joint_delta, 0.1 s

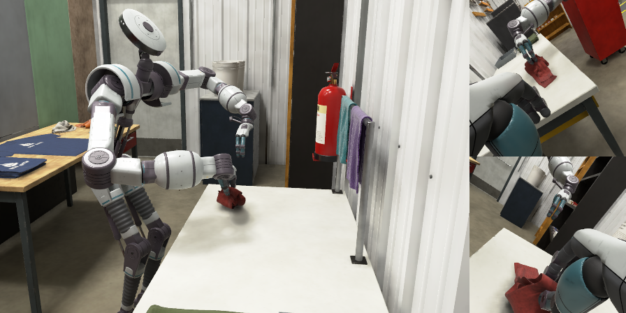R joints 64 52 -55 100 117 -65 -74, 592 -132 886, -6 36 -93, -16 92 36, 4, tips 22 50 152, 30 74 154, 6 75 154. L joints 78 93 -81 122 127 -42 -73, 455 354 924, 4 -17 -98, -26 95 -17, 76, tips 21 -10 153, 30 -106 155, 6 -106 154. Torso joints 489. Base. Camera 1280 -1706 1502, -37 89 -26, 92 39 0

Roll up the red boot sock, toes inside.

R488497511488526493475496t503527488i499479492m500490495 L500500500500500500500501t500500500i500500500m500501500 B500500500
